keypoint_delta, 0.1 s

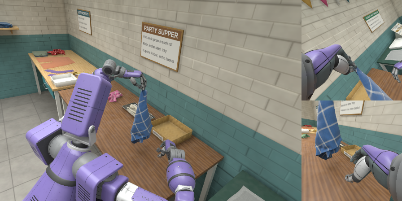R 114 756 818, -36 85 38, 31 -27 91, 50, tips 15 15 124, 21 79 125, 4 80 125, -12 79 121. L -14 440 988, 53 85 2, -85 53 -7, 0, tips 12 -43 123, 23 -46 124, 3 -50 127, -13 -47 122. Base. Camera 937, 3 46 89, 100 -7 0

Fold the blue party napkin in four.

R507499510494497493487498495t500500500i500500500m500500500r500500500 L498501507503498487503498484t505481492i497509496m502510495r500500500 B500500500
